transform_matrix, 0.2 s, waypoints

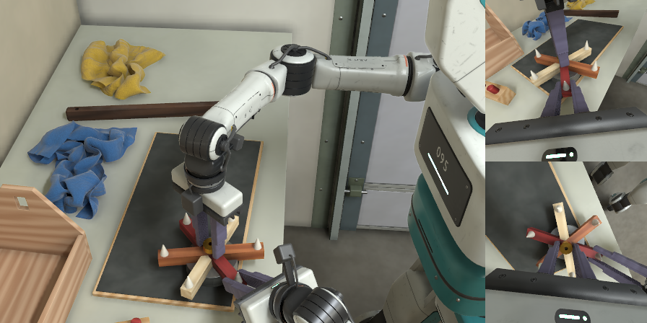R 535 -28 77, 0 -1 -100, -65 76 0, 32. L 493 43 55, 41 -71 -58, -87 -50 0, 21. Base. Camera 540 700 940, -7 -74 -67, -100 9 0
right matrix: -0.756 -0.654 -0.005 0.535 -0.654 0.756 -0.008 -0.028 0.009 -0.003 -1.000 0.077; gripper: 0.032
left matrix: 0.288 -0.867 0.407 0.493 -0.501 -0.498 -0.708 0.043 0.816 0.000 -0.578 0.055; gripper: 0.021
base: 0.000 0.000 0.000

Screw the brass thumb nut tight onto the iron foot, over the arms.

right matrix: -0.852 -0.524 -0.006 0.535 -0.524 0.852 -0.007 -0.028 0.009 -0.003 -1.000 0.077; gripper: 0.021
left matrix: 0.280 -0.867 0.413 0.493 -0.497 -0.499 -0.710 0.043 0.822 -0.006 -0.570 0.054; gripper: 0.000
